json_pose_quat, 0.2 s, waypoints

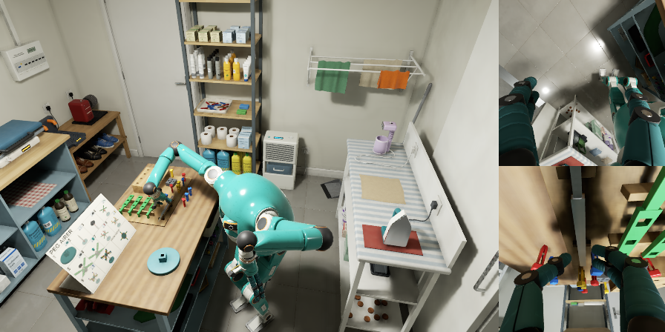R 311 -474 896, -38 -33 -86, 67 -74 -1, 30, tips 0 -24 145, 12 23 147, -12 23 147. L 320 420 1130, 0 0 -100, 0 -100 0, 126, tips 0 75 145, 12 -74 147, -12 -74 147. Base. Camera 732 1025 2201, -47 -66 -58, -81 59 -2
{"right": {"position": [0.311, -0.474, 0.896], "rotation": [0.091, 0.900, 0.349, -0.246], "gripper": 0.030, "thumb": [0.000, -0.024, 0.145], "index": [0.012, 0.023, 0.147], "middle": [-0.012, 0.023, 0.147]}, "left": {"position": [0.320, 0.420, 1.130], "rotation": [0.000, 1.000, 0.000, 0.001], "gripper": 0.126, "thumb": [0.000, 0.075, 0.145], "index": [0.012, -0.074, 0.147], "middle": [-0.012, -0.074, 0.147]}, "base": [0.000, 0.000, 0.000]}

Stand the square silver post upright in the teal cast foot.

{"right": {"position": [0.312, -0.473, 0.876], "thumb": [0.000, -0.025, 0.145], "index": [0.012, 0.022, 0.147]}}
